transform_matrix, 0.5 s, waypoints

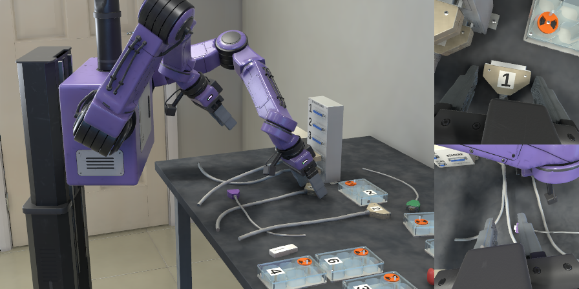R 331 66 202, 57 30 -77, 46 -89 0, 34. L 559 73 19, 45 22 -87, 43 -90 0, 84. Base. Camera 367 -1638 690, -3 95 -31, 100 3 -1
right matrix: 0.678 0.465 0.569 0.331 0.359 -0.885 0.295 0.066 0.641 0.004 -0.767 0.202; gripper: 0.034
left matrix: 0.783 0.432 0.449 0.559 0.374 -0.902 0.215 0.073 0.498 0.000 -0.867 0.019; gripper: 0.084
base: 0.000 0.000 0.000

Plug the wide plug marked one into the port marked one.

right matrix: 0.679 0.465 0.569 0.331 0.359 -0.885 0.296 0.067 0.641 0.003 -0.768 0.202
left matrix: 0.782 0.431 0.450 0.560 0.374 -0.903 0.214 0.074 0.498 0.001 -0.867 0.018; gripper: 0.044
